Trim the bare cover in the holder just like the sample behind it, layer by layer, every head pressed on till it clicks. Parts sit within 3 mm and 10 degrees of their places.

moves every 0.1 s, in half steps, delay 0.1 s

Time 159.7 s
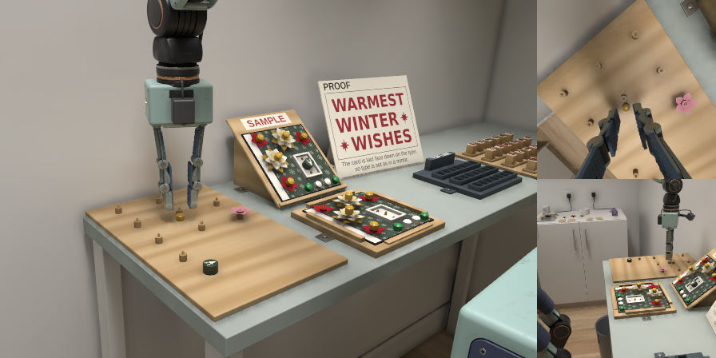C520 R467577444499600500595501531025e514462386

R500518500
R500522500
R500520498
R500514500
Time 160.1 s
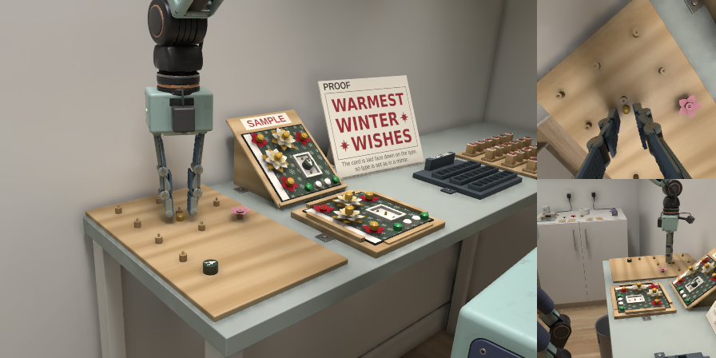C520 R467581444499600500595501531025e514463386

R500508500
hold
hold
R500500500500500500475
hold
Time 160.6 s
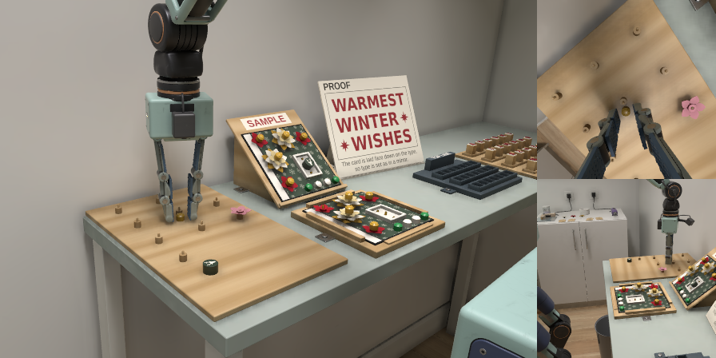C520 R467582444499600500595501531025e513465387

hold
hold
hold
hold
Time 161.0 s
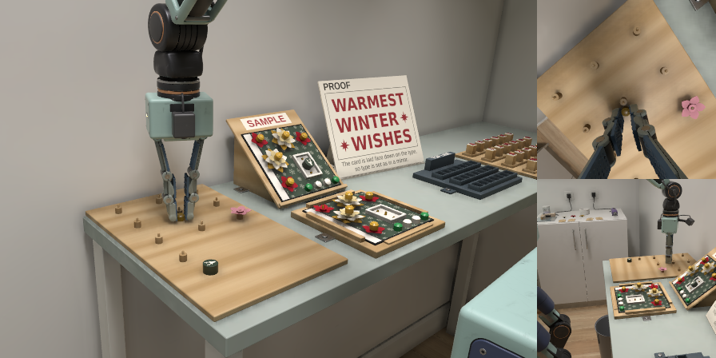C520 R467582444499600500595501531013e513465387

hold
hold
R500484500
R504466501
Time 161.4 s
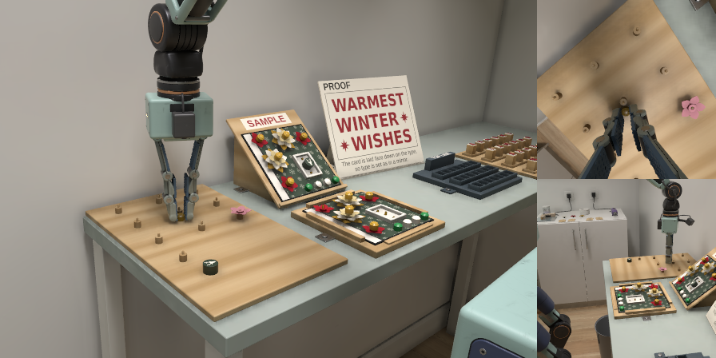C520 R467582444499600499595501531012e513465387

R526452504
R551450509
R580456518
R600472520
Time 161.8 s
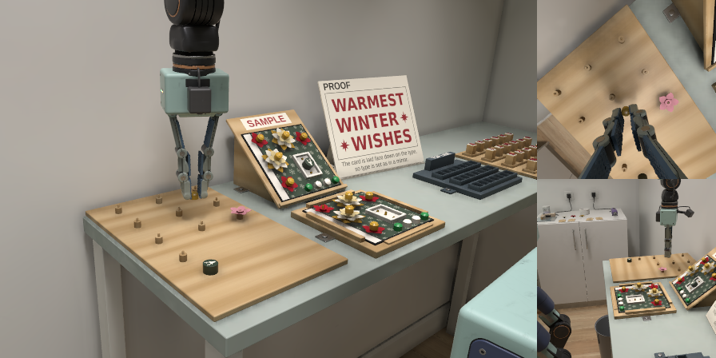C520 R474572445498600500595502531012e518457385

R612484521
R612490521
R614498522
R610504521
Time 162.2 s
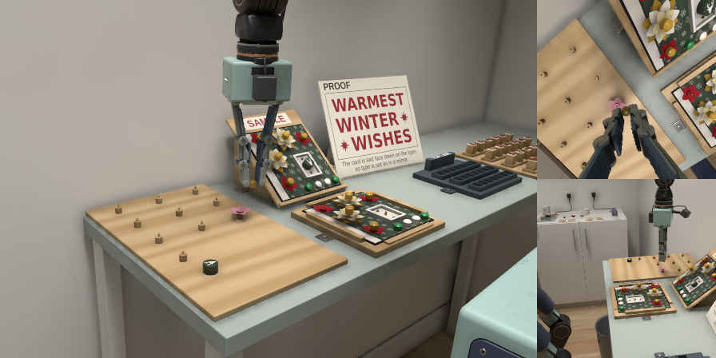C520 R499568450498600500595502531012e530448386

R604510519
R597518518
R581526516
R559532510
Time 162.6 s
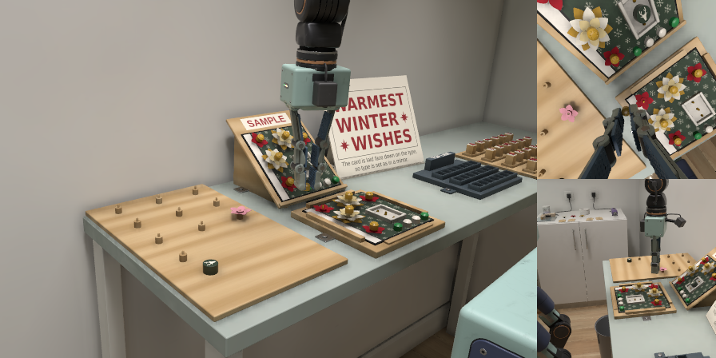C520 R521572454498600500595502531012e541445390

R528530505
R508524502
R500514500
R500504500
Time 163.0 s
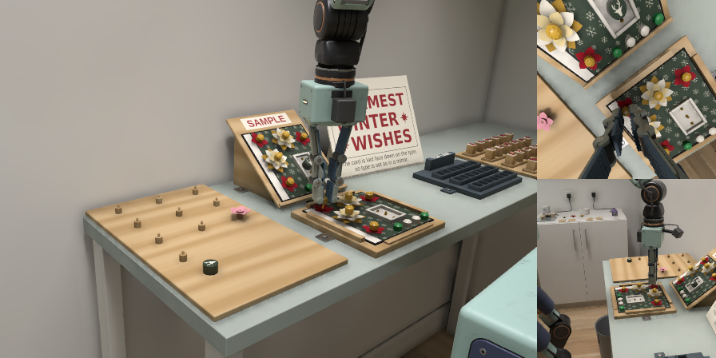C520 R526577455499600500595501531012e544448394

hold
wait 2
R500502502
R501506502
R502508500
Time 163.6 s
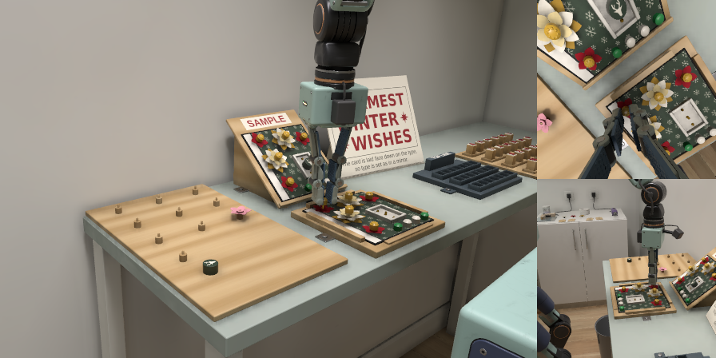C520 R526578456499600500595501531012e544448394

R500506500
R500506500
R500508500
R500508500
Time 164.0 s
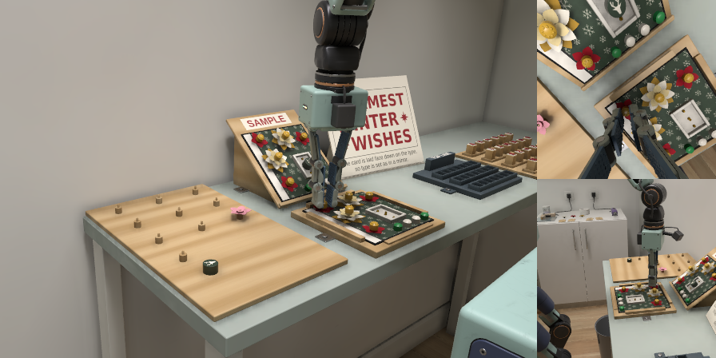C520 R527579456499600500595501531012e544449395

R500500500
hold
hold
hold
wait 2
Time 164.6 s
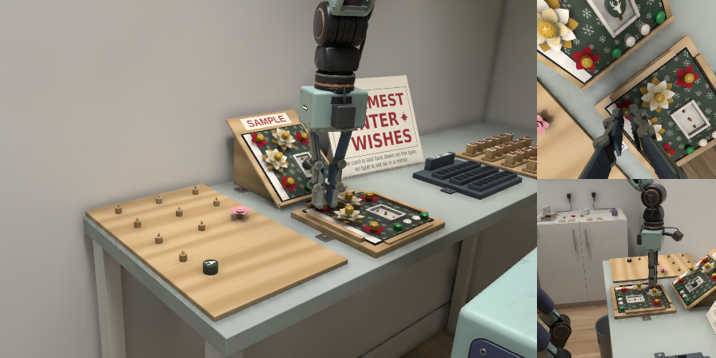C520 R527579456499600500595501531012e543449395

R500506500
R500512500
R500516500
R500520500
hold
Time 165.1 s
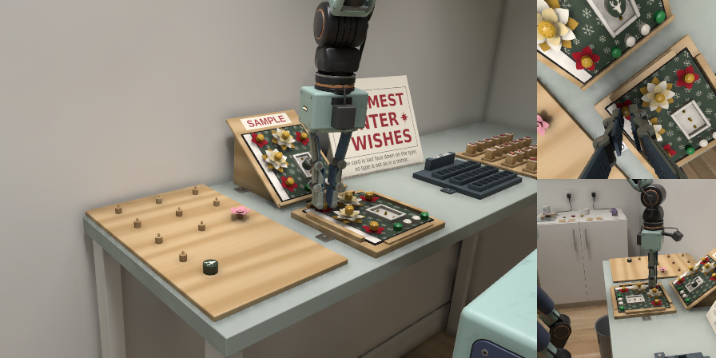C520 R527580455499600500595501531012e543449395

hold
R500510500
R500502500500500500510
hold
R500502500
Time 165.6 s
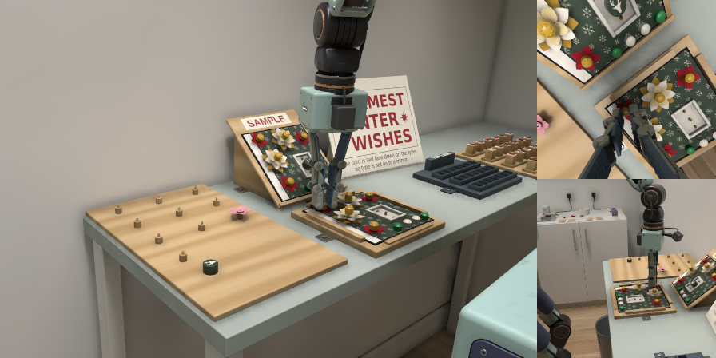C520 R527580456499600500595501531014e543449395

hold
R500496500
R498482500
R495466495500500500509
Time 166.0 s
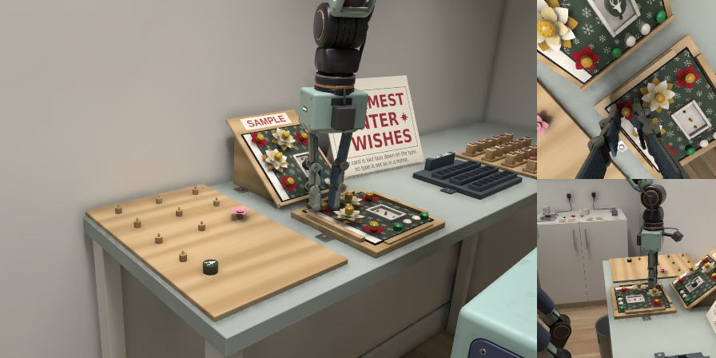C520 R527580456499600500595501531022e543449395

R476460473
R455464448500498498500
R438472425500494498500
R430480415500492500500
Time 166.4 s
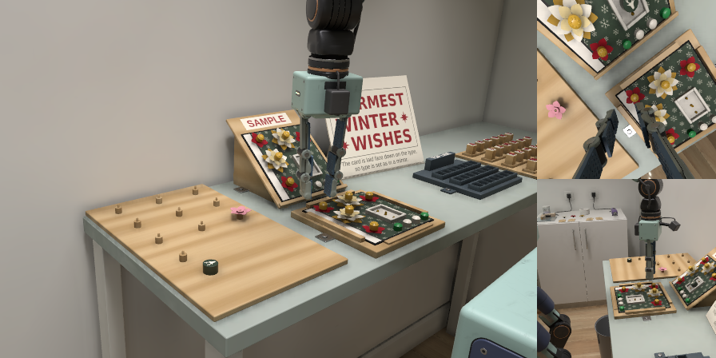C520 R521572450499600501595501531031e542443388

R426490414498494500500
R425496412498494500500
R423502409498492500500
R423504409498492500500
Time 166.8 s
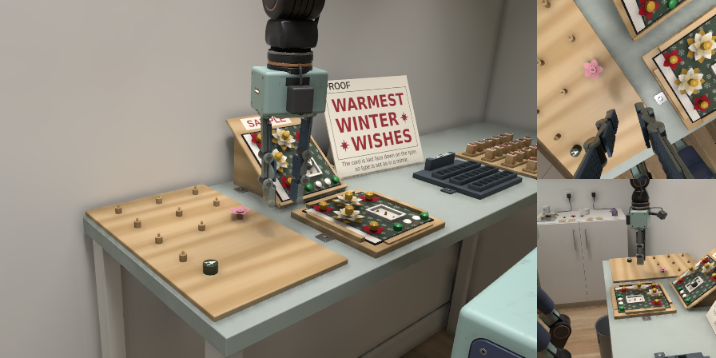C520 R505569431499600501593500536031e535437377

R428512414498494500500
R433516422500494502500
R446522435500494502500
R457524450500494500500
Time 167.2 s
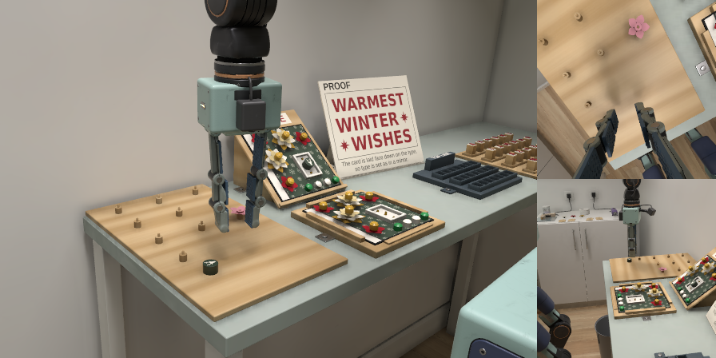C520 R489572411499600500591500541031e527436368

R473526469
R487522485500496502500
R497512495500498502500
hold
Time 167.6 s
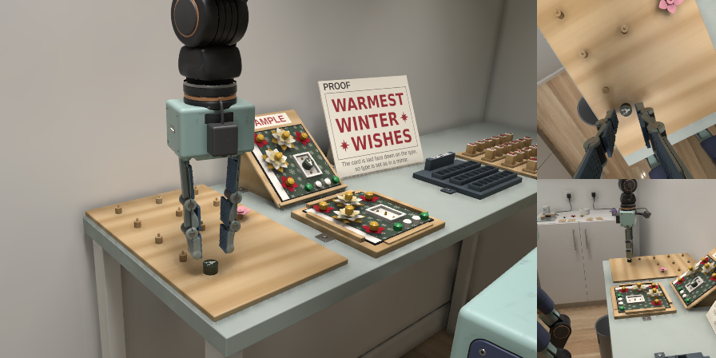C520 R483577404499600501590500544031e522438366

hold
hold
R500508500
R500516500
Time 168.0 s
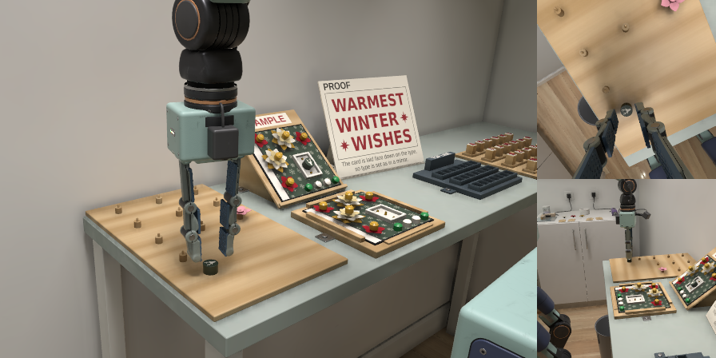C520 R483577403499600500590501544031e522438366

R500518500
R500514500
R500512500
R500508500
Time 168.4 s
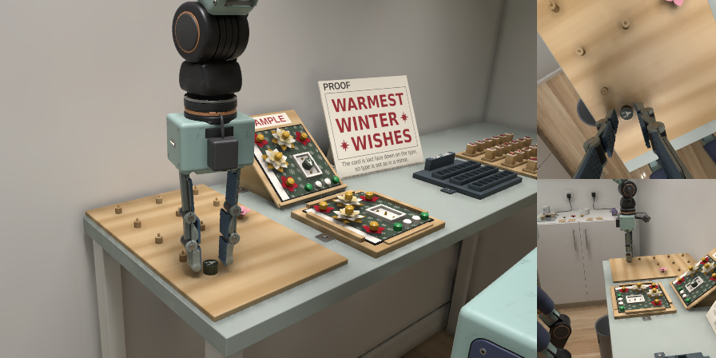C520 R483581403499600500590501544031e521440368

hold
R500500500
R500500500500502500477
hold
hold
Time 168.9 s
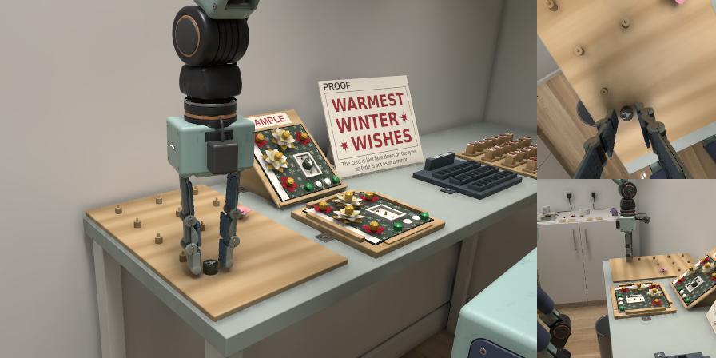C520 R483582403499600500590501544031e520441368

hold
hold
hold
hold
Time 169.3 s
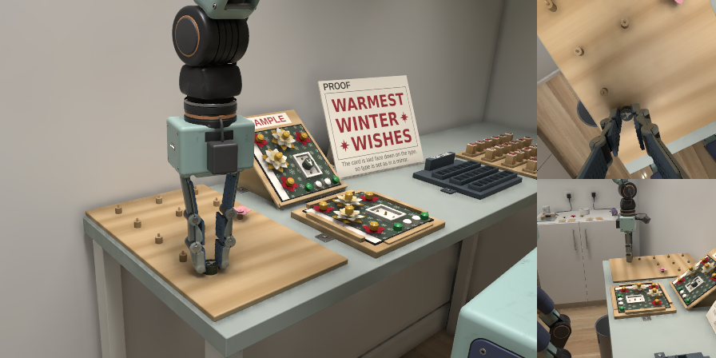C520 R483582403499600500590501544019e520441368

hold
R500480500
R505460505
R532450522498512500500
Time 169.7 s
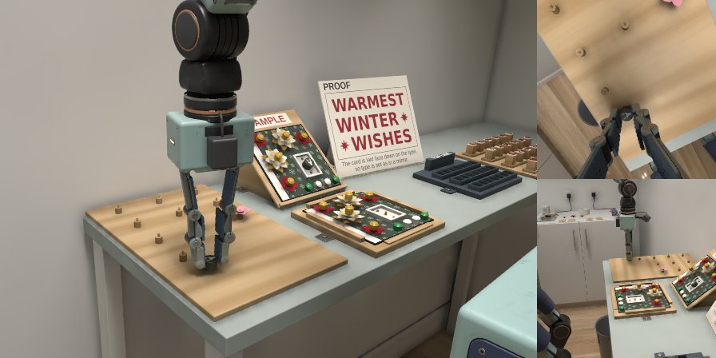C520 R483579404499600500590501544019e521440367

R561452544498526500500
R586462560500542500500
R596476569500552500500
R604484573500558500500
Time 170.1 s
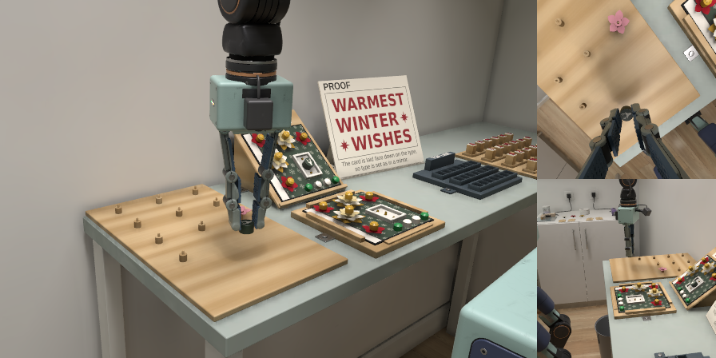C520 R497570414499600500598501521019e530434367

R604490573500558500500
R606494573500560498500
R605498575500560498500
R603504575500558500500
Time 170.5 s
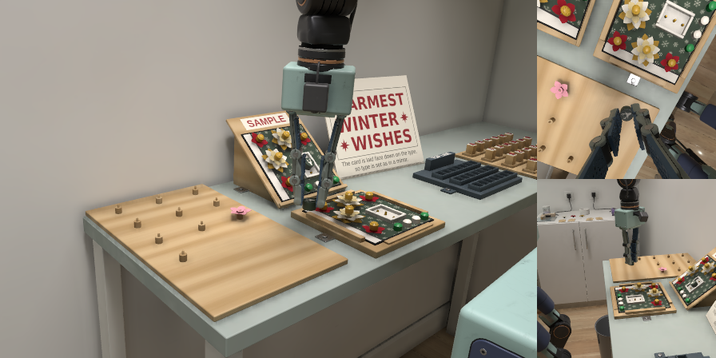C520 R520568430499600500597501476019e538433373

R603508575500558500500
R602512570500558498500
R596518569502558499500
R577526556502552499500
